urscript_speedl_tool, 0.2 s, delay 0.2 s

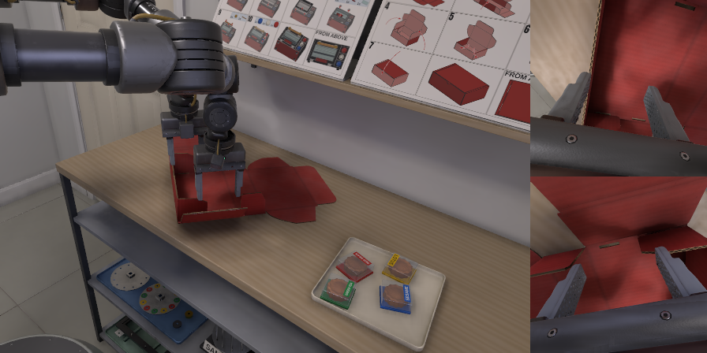R -73 542 803, 0 100 0, -96 0 -27, 80. L -164 509 902, 2 100 1, 96 -2 27, 62. Base. Camera 1417, 4 52 85, 100 -7 0

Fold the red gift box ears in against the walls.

speedl(in_tool([-0.002, 0.000, -0.001, 0.00, 0.00, 0.00]), a=5) # right
rq_move(70) # right
speedl(in_tool([-0.005, -0.027, 0.126, 0.00, 0.00, 0.00]), a=5) # left
rq_move(112) # left
set_base([0.000, 0.000, 0.00])
